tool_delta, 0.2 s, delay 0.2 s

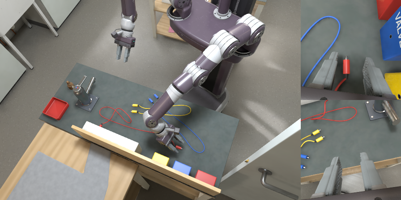R -243 977 741, -29 76 -58, -89 1 45, 34. L 31 1113 297, 53 77 -35, -54 -1 -84, 45. Base. Camera 1163, -8 89 44, 100 9 0

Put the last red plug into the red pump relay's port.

R501500501 L501500501500500500500 B500500500
